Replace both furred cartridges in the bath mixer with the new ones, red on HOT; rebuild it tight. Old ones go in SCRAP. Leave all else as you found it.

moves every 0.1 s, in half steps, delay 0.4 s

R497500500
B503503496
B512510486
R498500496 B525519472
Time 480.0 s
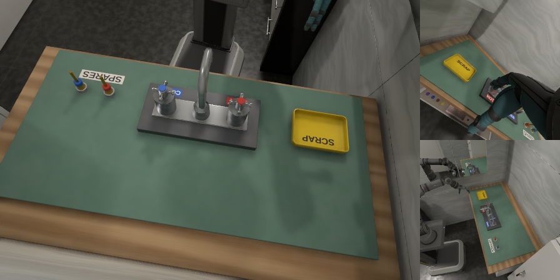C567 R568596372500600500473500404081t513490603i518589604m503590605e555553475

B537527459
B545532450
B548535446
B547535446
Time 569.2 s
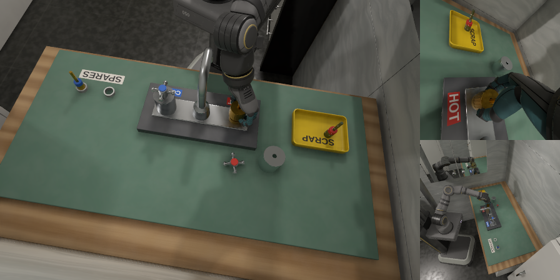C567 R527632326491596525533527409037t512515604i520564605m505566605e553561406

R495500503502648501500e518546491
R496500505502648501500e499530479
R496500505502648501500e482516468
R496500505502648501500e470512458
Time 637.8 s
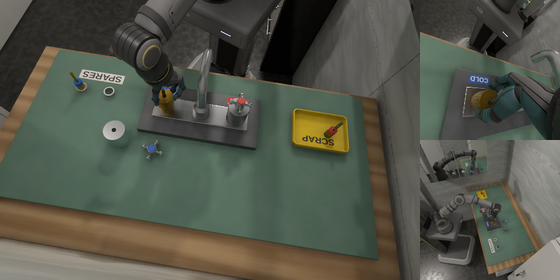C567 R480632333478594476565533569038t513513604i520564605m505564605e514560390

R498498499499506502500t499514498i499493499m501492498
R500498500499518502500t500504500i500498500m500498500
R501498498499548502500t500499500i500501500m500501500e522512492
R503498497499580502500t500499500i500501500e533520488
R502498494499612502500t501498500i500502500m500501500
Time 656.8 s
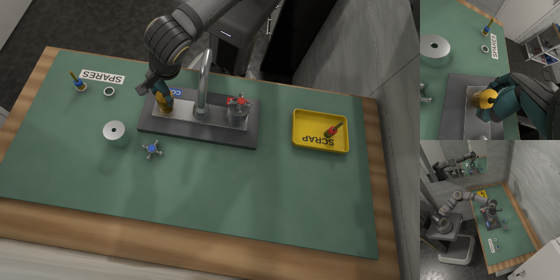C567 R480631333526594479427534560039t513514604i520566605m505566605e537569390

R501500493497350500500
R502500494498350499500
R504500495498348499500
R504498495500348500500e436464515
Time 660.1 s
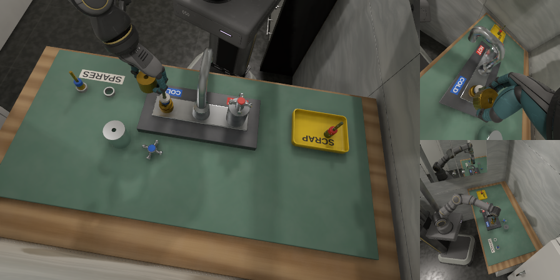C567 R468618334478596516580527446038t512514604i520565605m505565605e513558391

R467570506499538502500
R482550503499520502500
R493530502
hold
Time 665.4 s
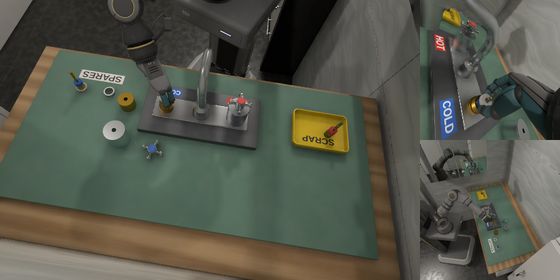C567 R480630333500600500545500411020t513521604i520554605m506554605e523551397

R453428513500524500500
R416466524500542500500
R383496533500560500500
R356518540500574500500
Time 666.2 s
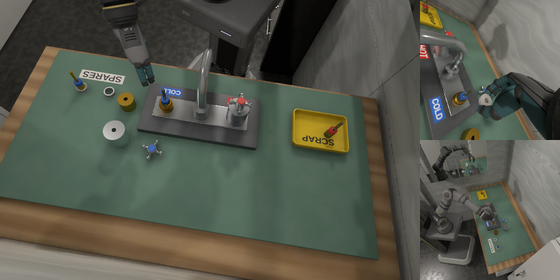C567 R466612337500600500520500402020t514521604i520554605m506553605e521547402

R349528542499578502500
R376524535499564502500t500512498m499494498
R409518526499548502500
R446510515502530501500
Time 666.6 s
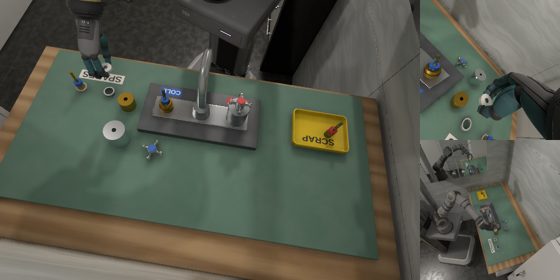C567 R440616344501600500473500404020t514521604i520554605m506553605e514552395

R474504507t500510498i499496499m500495498
Rt499508498
hold
R499500502499500502500i500496499
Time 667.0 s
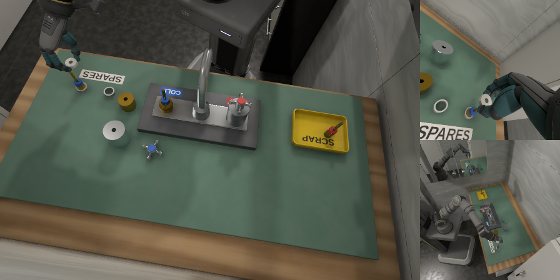C567 R420620350501600500442500419020t514521605i520554605m505553606e507558391

Rm500496499
hold
hold
R497522497
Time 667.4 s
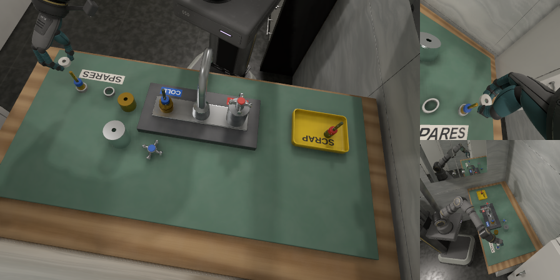C567 R418620350500600501438501421020t513520605i520554605m505553606e507559391

R495542496
R495548496
R497540497
R500536500
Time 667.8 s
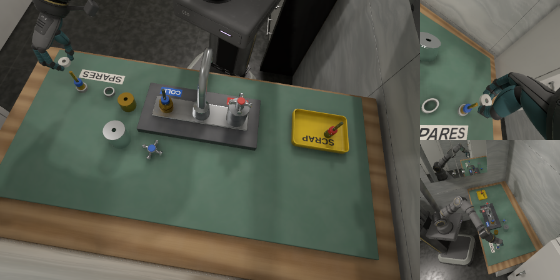C567 R418621350500600500438500421020t512521604i521554605m505553606e507559391

R499538502
R499544502t501509498m500495498
R499548502
R500544500
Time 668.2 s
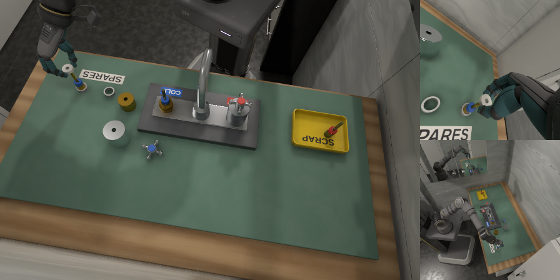C567 R418628349500600500438500421020t512521604i521554605m505553606e505562389

R500536500
hold
hold
hold
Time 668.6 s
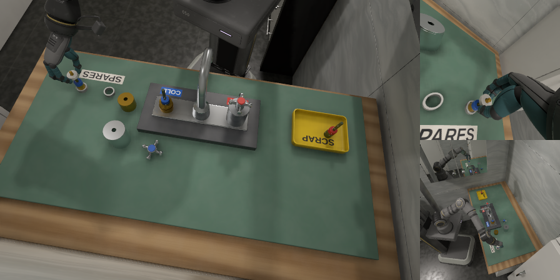C567 R418635350500600500438500421020t513521604i521554605m506553606e504564388

hold
Rt501506499i499497499m500496499
R500500500500498500500t500502500i500499500m500499500
Rt500499500i500501500m500501500
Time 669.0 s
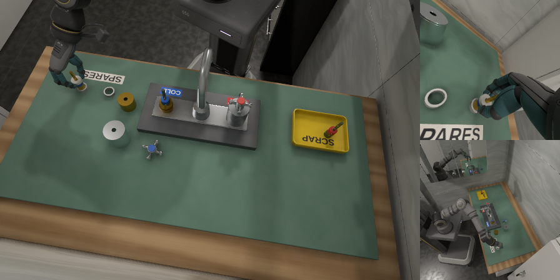C567 R418638350500600500438500421020t513521604i521554605m506553606e504565388

R500498500t500499500i500501500m500501500
R499484502t500498500i500502500m500502500
R499466502t500498500i500503500m500503500
R500442500t500495500i500507500m500507500
R504424498t500495500i500508500m500509499
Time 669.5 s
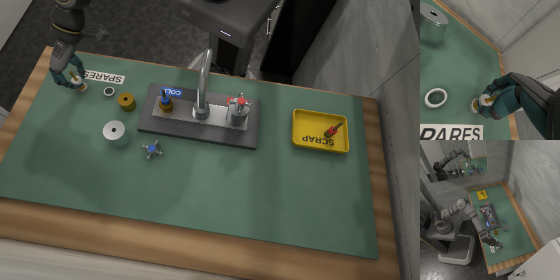C567 R418638350500600500439500421023t513519605i521555606m506554606e504565388

R522420495500490500500t500497500
R546424488498476499500i499503500
R583444480498456499500m500501500
R618460469498438499500t500501500
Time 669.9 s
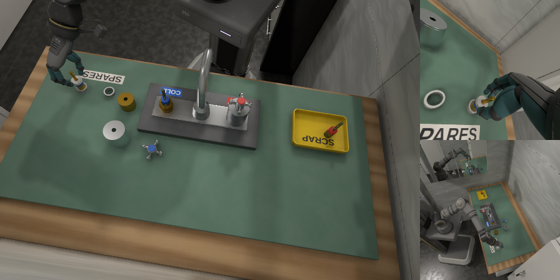C567 R418632350500600500439500421031t513516605i521560606m506559606e505562389

R643474464499426502500
R654478460497420500500
R657480460497418500500
R659480460498416499500
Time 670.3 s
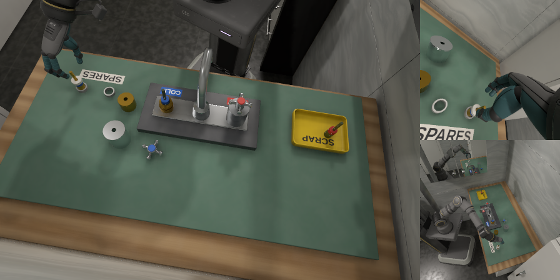C567 R426621347500600499452499413038t513514605i520564606m506565605e511555393

R657478460498418499500
R648482463498422499500
R623500469498434499500
R594522476500450497500
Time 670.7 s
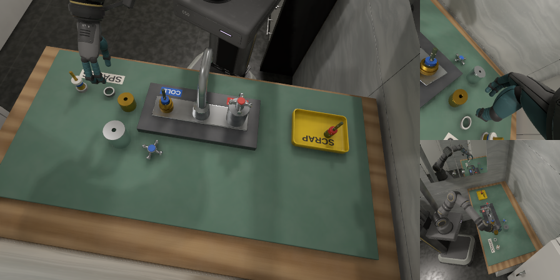C567 R451617341499600498494498400037t513515605i520564606m506565605e519548400

R557552484500468497500
R528572491
R510576498
R502568501
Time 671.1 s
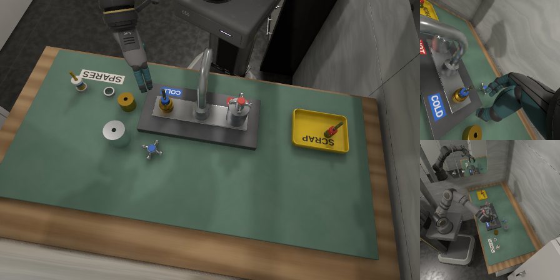C567 R474615335500600497535497406037t513515605i520564606m506565605e523546403

R499550502
R499536502
R497520500
hold
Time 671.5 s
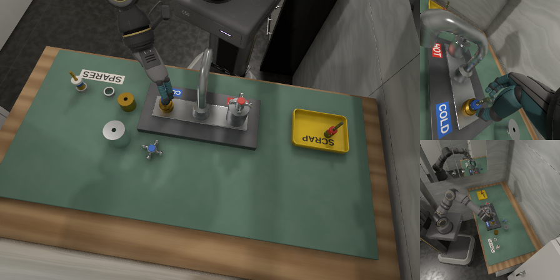C567 R480626333502600497544497410037t513515605i520564606m506565605e522550399

hold
hold
hold
R499500502t500506500i500494500m500495500
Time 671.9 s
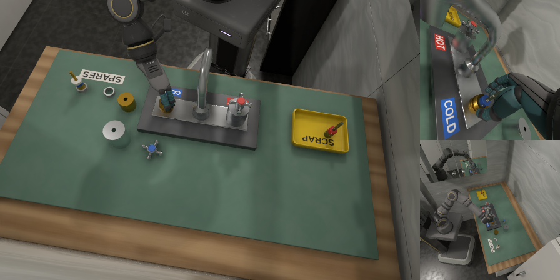C567 R480632333502600497544497410037t513515605i520564606m506565605e522551397

R500500503500498500500
Ri500494500m500494500
Rt500505500i500494500m500494500
Rt500505500i500494500m500497500
Rt500505500i500494500m500499500
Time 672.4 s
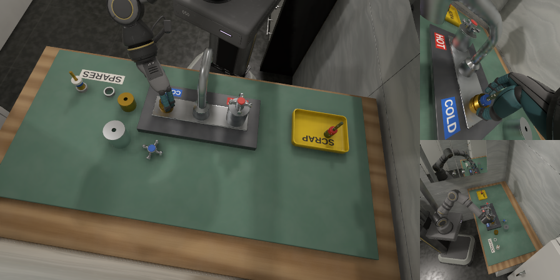C567 R480632334502600497544497410029t513519605i520560606m506561606e522551397

Rt500505500i500497500m500500499
Rt500505500i500499499
Rt500506499
Rt500507498i499493498m499495499
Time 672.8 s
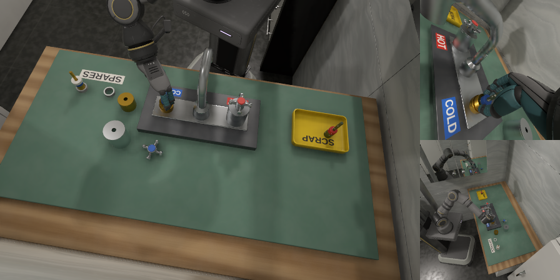C567 R480632333502600497545497411020t513524605i520555606m506559606e522551397

Rt502518493i498486496m499489496
Rt503528487i497481494m499484494
Rt504530485i497480493m500484494
Rm500487495
hold
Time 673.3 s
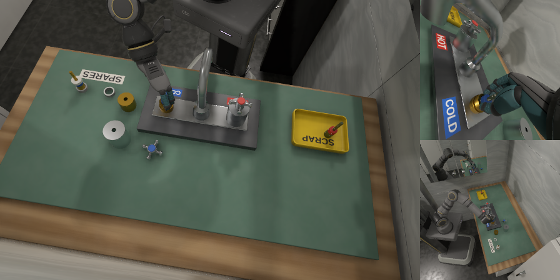C567 R480632334502600497545497411016t513527605i520555606m505558605e522551397

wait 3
R499492502
R499484502500502500500
R499476502
R499468502
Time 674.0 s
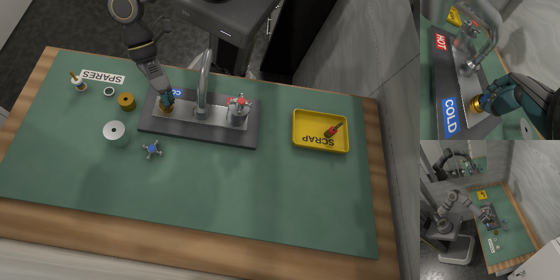C567 R480632334502600497545496411014t513528604i520555606m506554604e522551397

R497474500
hold
R497484500
hold
hold
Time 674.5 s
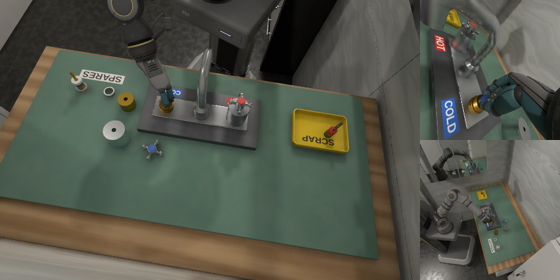C567 R480629334502600497544497410012t513529604i520553606m506555605e522550398

hold
Ri497483493m499486493
R500488500t502524489i497485495m499489495
R500474500t502521491i498487495m499490495
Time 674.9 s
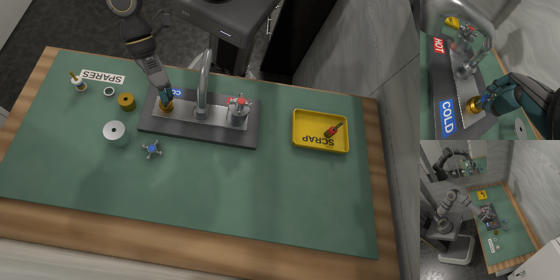C567 R480628334502600497544496410012t513529604i520553606m506555605e522550399

R503460493t502519492i498488496m500491496
R510456482t502517493i498489496m500492496
R523466456t501516494i498490497m500493497
R541484425502502501500t501515494i498491497
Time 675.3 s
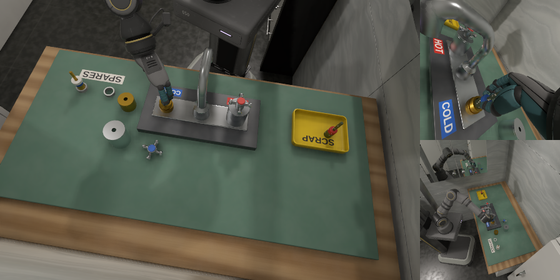C567 R480627333502600497544496410012t513529604i520553606m505555605e522549399

R561498400t501515495
R580504389t502514495
R592504402500502500500m500494497
R602502428i498492498m500494498
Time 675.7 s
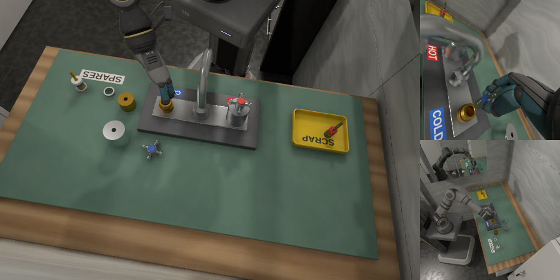C567 R483621328502600497544497410013t512528604i521552606m505555604e524549399

R618502454500504500500
R641502476t502514495
R660504491500504500500
R672506504
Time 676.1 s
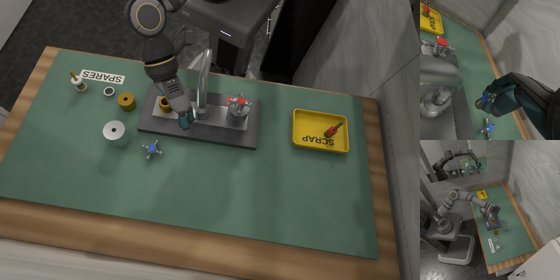C567 R499621310501600498543498410013t513528604i521553606m505555604e529556395

R675510513500504500500
R677516523
R675520532
R673526538503502500500
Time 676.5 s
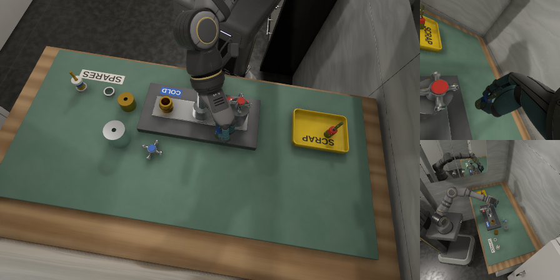C567 R521622308501600498541498409013t513528604i521553606m505555605e540556400

R669528540503504500500
R664528543
R643524539
R613520533
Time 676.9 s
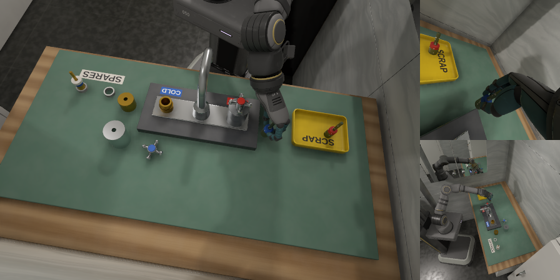C567 R550626313500600499540499408013t513528604i521553606m505555605e553556409

R573512521
R538508513
hold
R502500501
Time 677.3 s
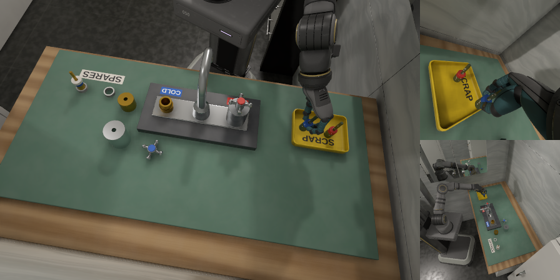C567 R575630319500600500538500408013t513528604i521553606m505555605e562561417

hold
R498498499500502500500
R497498500
Rt503513496i498491497
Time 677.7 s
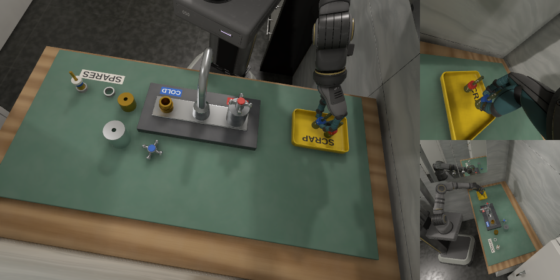C567 R580631320500600500538500408013t513528604i521553606m505555605e564562419

hold
R497500500
R497512500
R498526499
R498536499
